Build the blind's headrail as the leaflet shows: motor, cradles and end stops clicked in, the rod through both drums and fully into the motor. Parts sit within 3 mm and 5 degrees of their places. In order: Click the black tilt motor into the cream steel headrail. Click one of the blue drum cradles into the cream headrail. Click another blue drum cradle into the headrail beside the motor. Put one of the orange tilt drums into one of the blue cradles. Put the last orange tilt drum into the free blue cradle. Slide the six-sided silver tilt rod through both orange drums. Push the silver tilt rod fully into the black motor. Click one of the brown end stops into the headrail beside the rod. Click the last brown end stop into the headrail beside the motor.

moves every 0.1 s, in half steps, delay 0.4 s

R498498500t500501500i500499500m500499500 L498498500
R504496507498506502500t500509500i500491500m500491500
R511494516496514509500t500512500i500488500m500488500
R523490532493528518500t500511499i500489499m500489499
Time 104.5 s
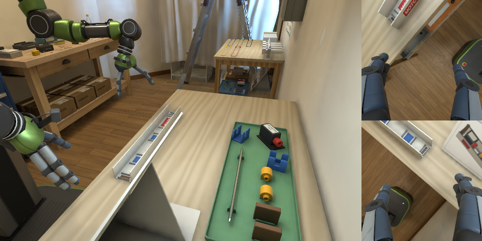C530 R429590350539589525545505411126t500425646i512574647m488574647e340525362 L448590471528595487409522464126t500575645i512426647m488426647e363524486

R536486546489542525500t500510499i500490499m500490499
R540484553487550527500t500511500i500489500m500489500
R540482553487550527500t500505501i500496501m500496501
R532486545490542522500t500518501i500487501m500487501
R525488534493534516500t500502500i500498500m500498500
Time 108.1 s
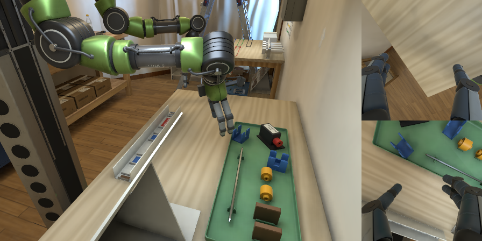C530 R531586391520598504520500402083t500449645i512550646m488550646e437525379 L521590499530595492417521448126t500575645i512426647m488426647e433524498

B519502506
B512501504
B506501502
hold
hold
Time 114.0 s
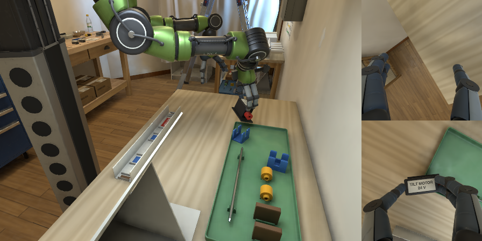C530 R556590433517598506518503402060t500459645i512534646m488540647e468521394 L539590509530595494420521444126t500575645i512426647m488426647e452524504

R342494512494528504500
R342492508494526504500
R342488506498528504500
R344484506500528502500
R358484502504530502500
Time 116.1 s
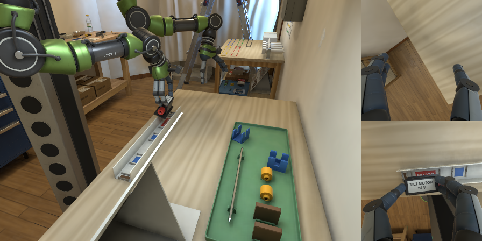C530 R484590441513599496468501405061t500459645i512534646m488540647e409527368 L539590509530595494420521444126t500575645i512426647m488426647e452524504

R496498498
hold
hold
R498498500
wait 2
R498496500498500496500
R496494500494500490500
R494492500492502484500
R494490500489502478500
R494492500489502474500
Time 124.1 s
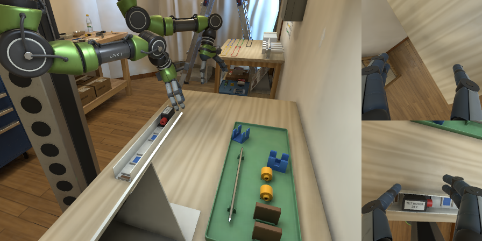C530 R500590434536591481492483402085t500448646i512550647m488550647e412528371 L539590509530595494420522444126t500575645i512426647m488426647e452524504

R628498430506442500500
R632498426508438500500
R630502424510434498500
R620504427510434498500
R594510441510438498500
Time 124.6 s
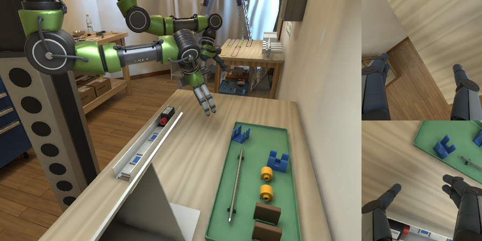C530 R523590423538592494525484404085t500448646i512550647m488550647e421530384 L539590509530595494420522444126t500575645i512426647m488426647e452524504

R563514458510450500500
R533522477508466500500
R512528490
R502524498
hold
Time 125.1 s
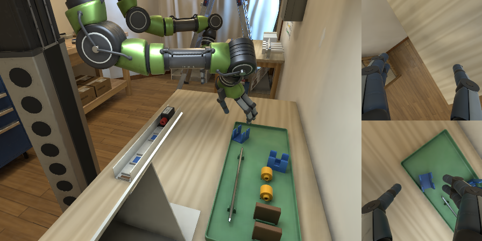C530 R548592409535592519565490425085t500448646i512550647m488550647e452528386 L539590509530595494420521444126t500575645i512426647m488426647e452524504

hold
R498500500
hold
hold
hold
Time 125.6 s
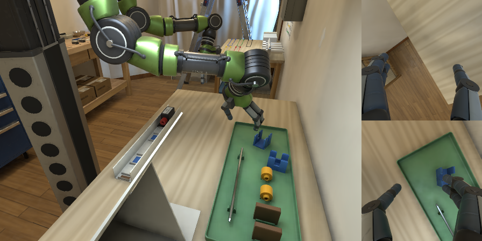C530 R551596407533591525573493432085t500448646i512550647m488550647e461525385 L539590509530595494420522444126t500575645i512426647m488426647e452524504

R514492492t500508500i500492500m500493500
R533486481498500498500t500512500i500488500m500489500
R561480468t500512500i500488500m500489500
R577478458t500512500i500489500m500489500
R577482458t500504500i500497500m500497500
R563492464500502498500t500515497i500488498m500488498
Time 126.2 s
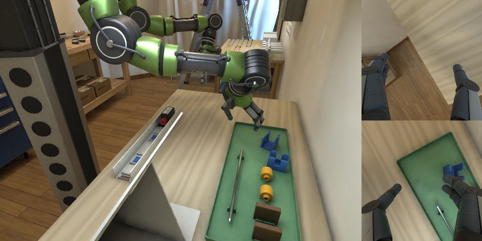C530 R552596407533591525573492432082t500450646i512549647m488549647e462524385 L539590509530595494420522444126t500575645i512426647m488426647e452524504

R537508479t500503499i500498499m500498499
R514520488t500514497i500489498m500489498
R502518496t500496501i500502501m500501501
hold
R498502500
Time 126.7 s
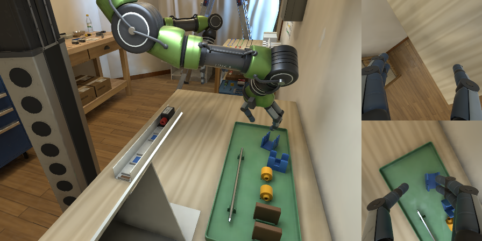C530 R566593400533591524573491432051t500466645i512534646m488535647e477517382 L539590509530595494420521444126t500575645i512426647m488426647e452524504

hold
hold
hold
hold
R498496500496490496500
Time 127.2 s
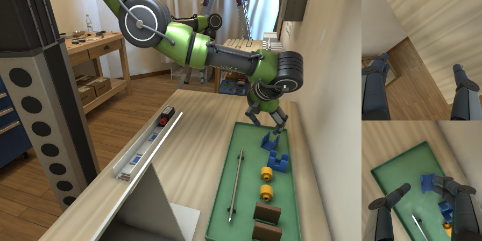C530 R568596398534591524572491431047t500468645i512532646m488532647e480515381 L539590509530595494420522444126t500575645i512426647m488426647e452524504

R500494500492478492500
R500492500486460486500
R502490498483448481500
R502488498479438477500
R502486496477432475500
R500486498477430475500
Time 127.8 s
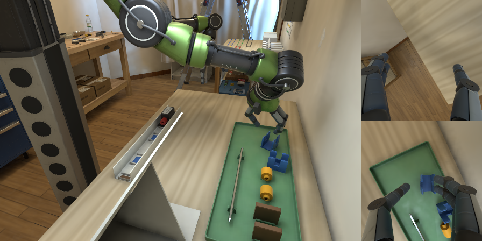C530 R568596398535591524577487437048t500467645i512532647m488532647e480515381 L539590509530595494420522444126t500575645i512426647m488426647e452524504

R500486496477430475500
R502488496477430475500
R504488496477428475500
R504490498477428475500
R504490496477428475500
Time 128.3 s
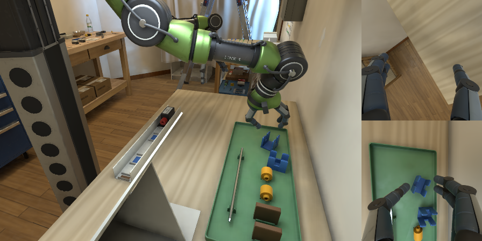C530 R569594398538588528592466481048t500467645i512532647m488532647e481515383 L539590509530595494420522444126t500575645i512426647m488426647e452524504

R502492496477430475500
R502494496477430475500
R502496496477430475500
R502498496477428475500
R504500496477428475500
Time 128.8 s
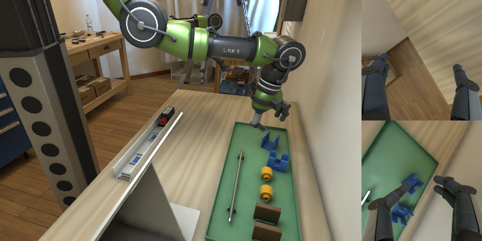C530 R571592397538586534580451534048t500467645i512532647m488532647e479516385 L539590509530595494420521444126t500575645i512426647m488426647e452524504

R504500496477428475500
R504500496477428477500
R502502496477428477500
R504502496477430475500
R502504498477430475500
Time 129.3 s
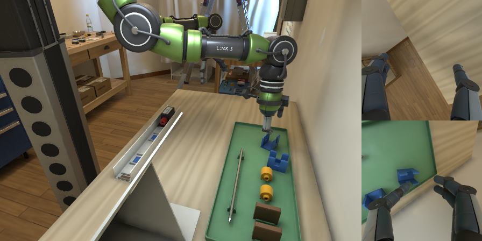C530 R572591396535585539541449576048t500467645i512532647m488532647e475518387 L539590509530595494420522444126t500575645i512426647m488426647e452524504

R502506498475430475500
R502506498475428475500
R500510498475430475500
R500512500475432477500
R500512502477438477500
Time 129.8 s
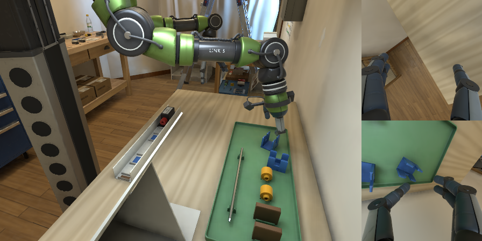C530 R573592396528587541488461591048t500467645i512532647m488532647e470521387 L539590509530595494420521444126t500575645i512426647m488426647e452524504

R498512502481446481500
R498510502484460486500
R498506500488472488500
R498504500492484492500
hold
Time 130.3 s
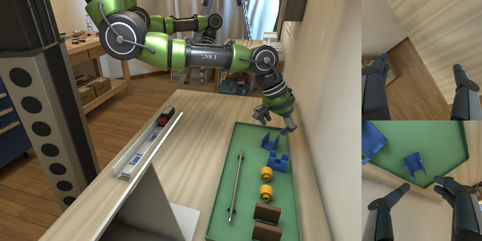C530 R573595396522590538440482578048t500467645i512532647m488532647e466523387 L539590509530595494420522444126t500575645i512426647m488426647e452524504

hold
hold
hold
hold
hold
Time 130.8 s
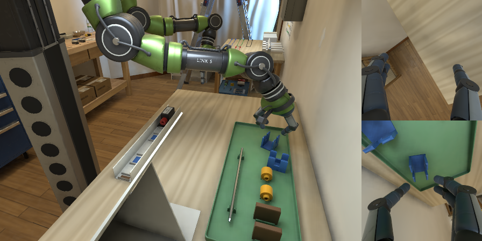C530 R573596396522591535427492568048t500467645i512532647m488532647e463524387 L539590509530595494420522444126t500575645i512426647m488426647e452524504

R498508502
R498520502500498502500
R500534502
R500544500
R500544500
R498540500
R496532500
R498522500
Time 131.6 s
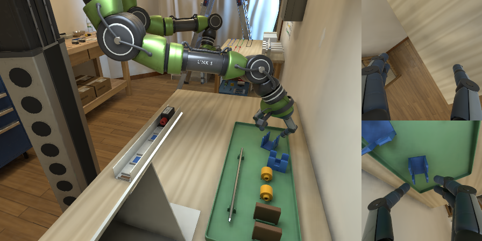C530 R573599396521591535427491567048t500467645i512532647m488532647e465523387 L539590509530595494420522444126t500575645i512426647m488426647e452524504

R498512500
hold
hold
hold
hold
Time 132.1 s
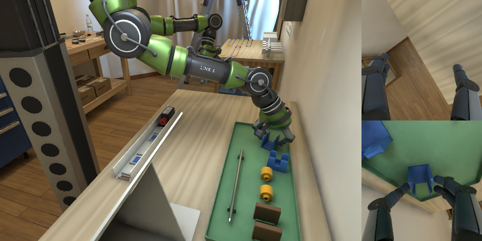C530 R573608396521591535426491567048t500467645i512532647m488532647e469522387 L539590509530595494420522444126t500575645i512426647m488426647e452524504

Rt500508500i500492500m500491500
Rt500512500i500488500m500487500
R498500498t500512500i500488500m500487499
Rt500502500i500488500m500499499
Rt500512496i500492497m500490496
Rt500524490i500483493m500480493
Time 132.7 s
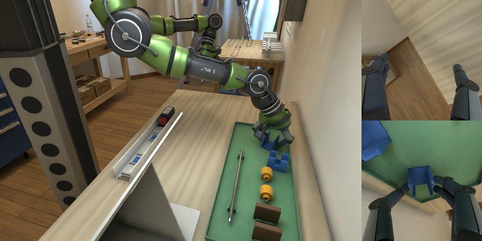C530 R573609396521591535427491567040t500471645i512529647m488528647e469521387 L539590509530595494420521444126t500575645i512426647m488426647e452524504

Rt500534483i500476489m500473489
hold
Rt500532485i500474490m500472490
Rt500531485m500472489
R498490500
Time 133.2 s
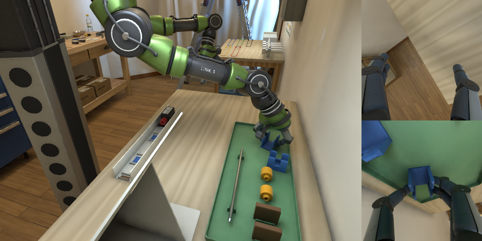C530 R573609396521591535427491567032t500475645i512524647m488525646e469521387 L539590509530595494420522444126t500575645i512426647m488426647e452524504

R498478500
R494466500502502500500
R488458500502506500500
R470456497500514500500
R442458494498526500500
R408462489498536502500
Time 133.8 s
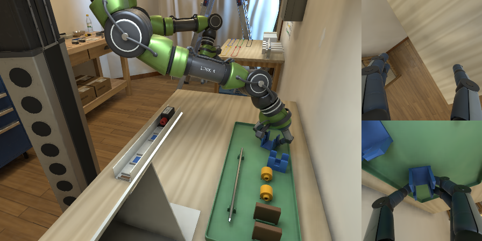C530 R573608396521591535427491567031t500476644i512524647m488525646e469522387 L539590509530595494420522444126t500575645i512426647m488426647e452524504

R378466485498542502500
R356472482498544504500
R344478482496546504500
R338482481496546504500
R339484479498544502500
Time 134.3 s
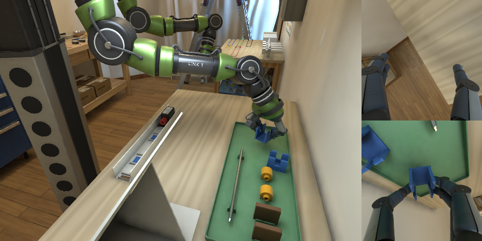C530 R566599395525591532436491576031t500476644i512524647m488525646e456527387 L539590509530595494420521444126t500575645i512426647m488426647e452524504

R339486479498544502500
R339488479498544502500
R337488479498544500500
R337488477498542500500
R337490477498542498500
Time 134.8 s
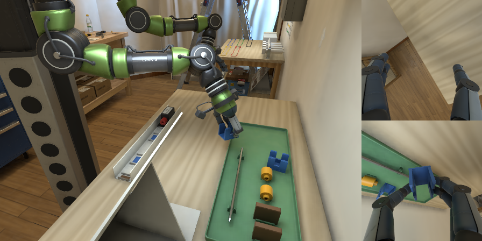C530 R534595391532592521464492593031t500476644i512524647m488525646e425531386 L539590509530595494420521444126t500575645i512426647m488426647e452524504

R339490477500542498500
R339494475500542498500
R339498475502544498500
R357506476502542496500
R387514479502538496500t500530486i500473489
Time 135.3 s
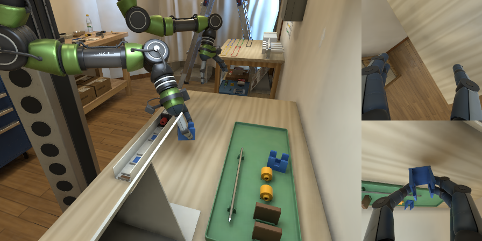C530 R501592386537592508494493600031t500476644i512524647m488525646e396525378 L539590509530595494420521444126t500575645i512426647m488426647e452524504

R424524484502530496500
R458534491
R482532497
R494522500
hold
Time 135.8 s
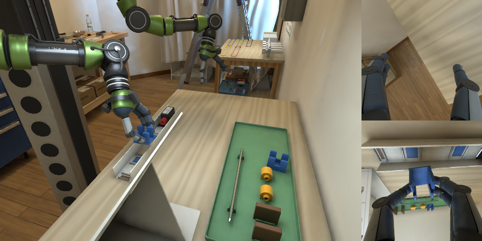C530 R470592381541591497524492597031t500476644i512524647m488525646e381513358 L539590509530595494420521444126t500575645i512426647m488426647e453524504

hold
hold
hold
hold
hold
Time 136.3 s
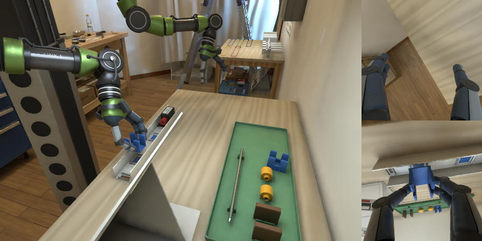C530 R465597380541591495532491594031t500476644i512524646m488525646e383512353 L539590509530595494420521444126t500575645i512426647m488426647e453524504

R500502500
R500506500500498500500
R500506500
R500508500500498500500
R500510500
R500512500
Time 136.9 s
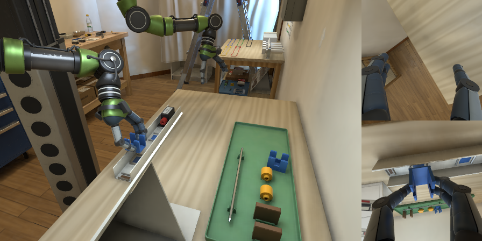C530 R465598380541591495532491594031t500476644i512524646m488525646e383512354 L539590509530595494420521444126t500575645i512426647m488426647e453524504

R498512500
R498512498
R496514498
R496516500
R496516500
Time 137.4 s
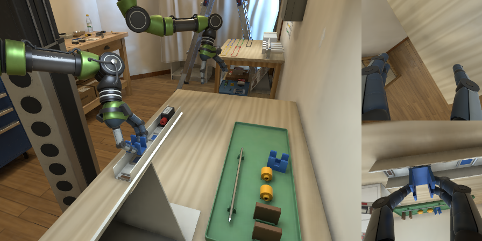C530 R466600380541591495531491595031t500476644i512524646m488525646e383513355 L539590509530595494420522444126t500575645i512426647m488426647e453524504

R498514500
R498512500
R498512500
R498512500
R498514500
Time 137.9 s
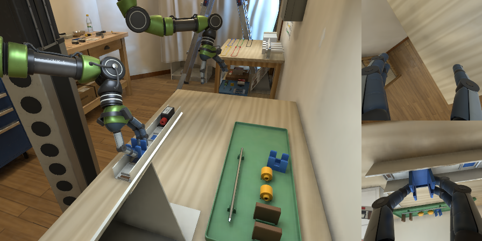C530 R466603380541591495531491595031t500476644i512524646m488525646e383513355 L539590509530595494420522444126t500575645i512426647m488426647e452524504

R498516500
R498520500500500502500
R498524498
R498518498
R498516498
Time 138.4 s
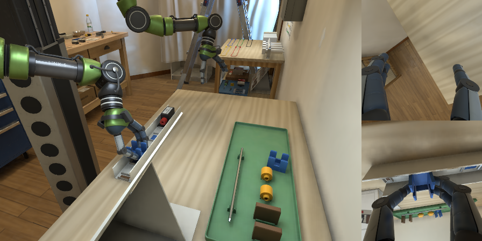C530 R465605380542591495530491595031t500476644i512524646m488524646e384514356 L539590509530595494420521444126t500575645i512426647m488426647e453524504

R498516500
R498518500t500531486m500473491
R500518500
R500520500
R498524500t500532485i500475490
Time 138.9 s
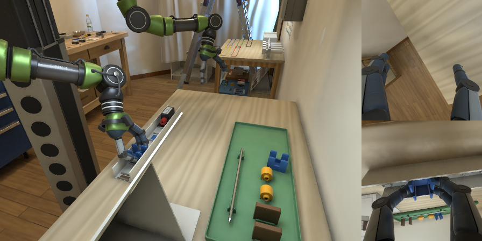C530 R465608380541591496530491595031t500476644i512524646m488524646e385514357 L539590509530595494420522444126t500575645i512426647m488426647e453524504

R500500500500500500500
hold
hold
hold
hold
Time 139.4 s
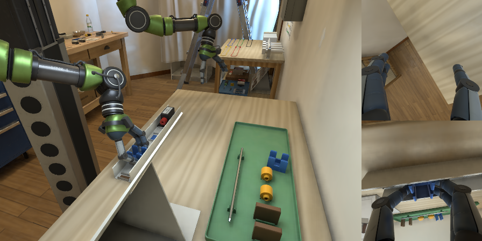C530 R465609380542591495530491595031t500475644i512524646m488524646e385515357 L539590509530595494420522444126t500575645i512426647m488426647e453524504

hold
R496500502502504500500
R492502502502506500500
R486502504500508500500
R484502504500508500500
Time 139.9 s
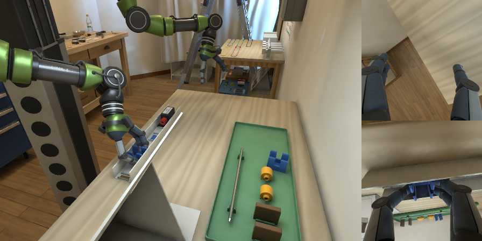C530 R465609380541591496529491595031t500476644i512524646m488524646e385515356 L539590509530595494420522444126t500575645i512426647m488426647e453524504

R482502505500508500500
R484502504500508500500
R488502504
hold
hold
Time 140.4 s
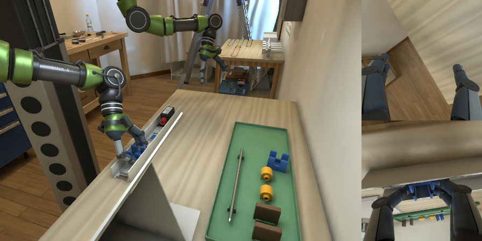C530 R464609380541591495532491594031t500476644i512524646m488524646e387515354 L539590509530595494420521444126t500575645i512426647m488426647e453524504

hold
R498500500500500500500
hold
hold
hold
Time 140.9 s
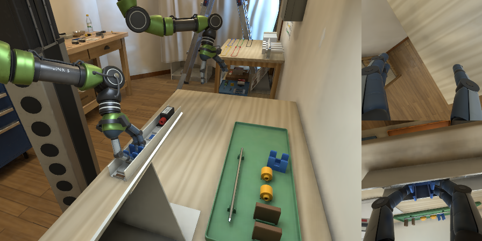C530 R462609381541591493534491594031t500476644i512524646m488524646e389515351 L539590509530595494420522444126t500575645i512426647m488426647e452524504

R498500500500500500500
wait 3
Rt500530486i500476491m500474490
Rt500515495i500488497m500487497
Rt500499500i500500501m500500501
Rt500498500i500501500m500501500
R498500500t500498500i500503500m500503500
Rt500497500i500503499m500504500
Rt500495501i500506500m500506500
Rt500495501m500507500
Rm500506500
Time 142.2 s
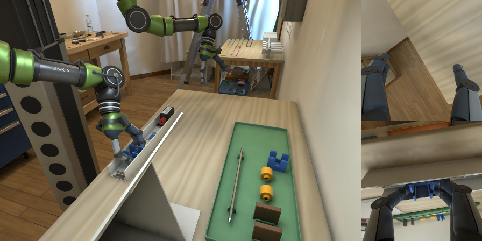C530 R462609381541591494533492594036t500473645i512526647m488526647e389515351 L539590509530595494420522444126t500575645i512426647m488426647e452524504

Rm500505500
Rt500499500m500503500
R498492500500504500500m500499500
R496480500502504500500
R498466500
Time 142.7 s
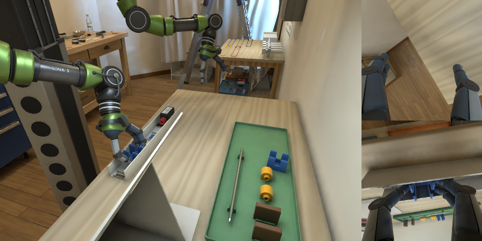C530 R462609381541591494533492594048t500467645i512532647m488533646e389515351 L539590509530595494420521444126t500575645i512426647m488426647e453524504

R498458498500502500500m500498500
R514450498498502500500m500499500
R534446495494504500500
R568446492492506500500
R604450489490508498500
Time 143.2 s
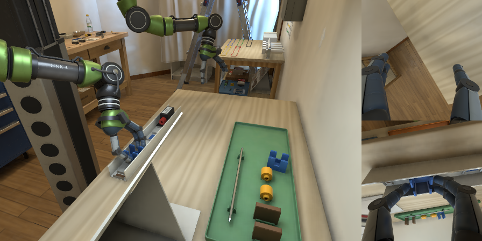C530 R462606381540591494535491593049t500467645i512532647m488533646e388514351 L539590509530595494420522444126t500575645i512426647m488426647e452524504

R632458488492510498500
R653466484494510496500
R661476483496508496500
R665484481500508496500
R665488481
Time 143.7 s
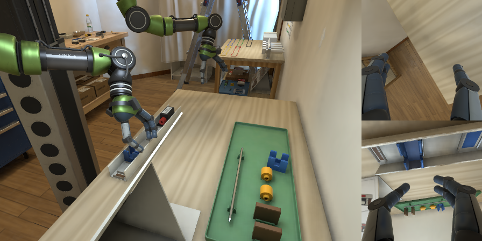C530 R475595380540591488538495592048t500467645i512532647m488533646e386517361 L539590509530595494420522444126t500575645i512426647m488426647e453524504

R665488481502506498500
R665490481502504498500
R665492481502504498500
R665494481502504498500
R665494481504504498500
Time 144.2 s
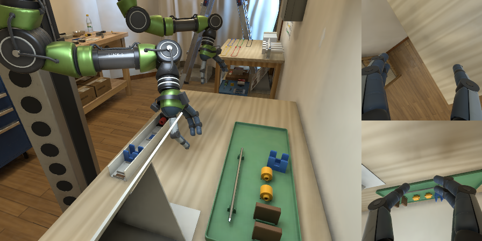C530 R509591376541590485543495590048t500467645i512532647m488533646e407528381 L539590509530595494420522444126t500575645i512426647m488426647e452524504

R661496479504504500500
R657500478504504500500
R635506482504502500500
R604512487504502502500
R566522492
